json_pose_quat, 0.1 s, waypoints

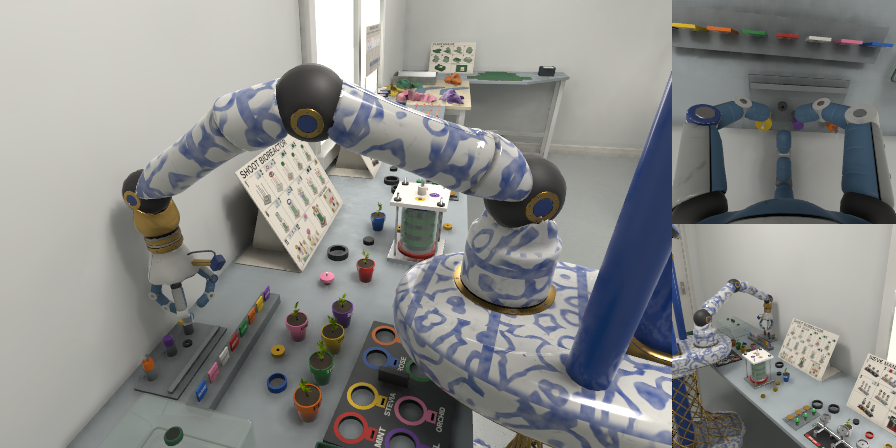R 583 215 93, -10 -1 -100, 25 97 -3, 30, tips 0 -25 133, 19 11 133, -19 11 132. Base. Camera 60 607 602, 40 -78 -48, -89 -45 -2
{"arm": {"position": [0.583, 0.215, 0.093], "rotation": [0.048, -0.125, -0.991, 0.010], "gripper": 0.030, "thumb": [0.000, -0.025, 0.133], "index": [0.019, 0.011, 0.133], "middle": [-0.019, 0.011, 0.132]}, "base": [0.000, 0.000, 0.000]}

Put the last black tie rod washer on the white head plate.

{"arm": {"position": [0.589, 0.217, 0.094], "rotation": [0.036, -0.113, -0.993, 0.008], "gripper": 0.019, "thumb": [0.000, -0.020, 0.132], "index": [0.015, 0.009, 0.131], "middle": [-0.015, 0.008, 0.131]}, "base": [0.000, 0.001, 0.000]}
